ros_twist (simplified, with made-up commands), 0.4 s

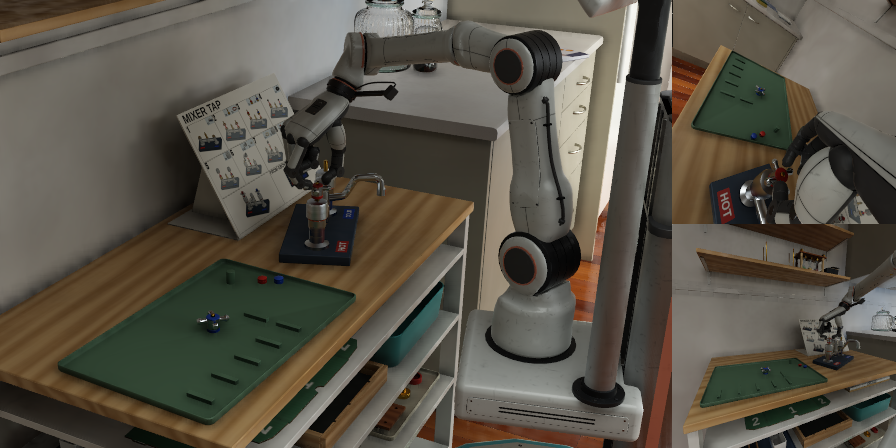R 522 -161 155, 0 0 -100, 65 76 0, 13, tips 24 41 155, 25 89 157, 9 61 96, -14 58 86, -31 57 78. Base. Camera 106 1601 857, 19 -90 -40, -98 -21 1

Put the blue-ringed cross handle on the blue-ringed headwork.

twist: {linear: {x: 0.038, y: 0.126, z: 0.075}, angular: {x: 0.00, y: -0.01, z: 0.15}}
gripper: {position: 0.023}
thumb: {thumb_x: 0.000, thumb_y: -0.006, thumb_z: -0.001}
index: {index_x: -0.003, index_y: 0.013, index_z: -0.002}
middle: {middle_x: 0.000, middle_y: 0.002, middle_z: 0.017}
ring: {ring_x: 0.001, ring_y: -0.005, ring_z: 0.012}
little: {little_x: 0.003, little_y: -0.005, little_z: 0.011}
cmd_vel: {linear: {x: 0.000, y: 0.000}, angular: {z: 0.000}}
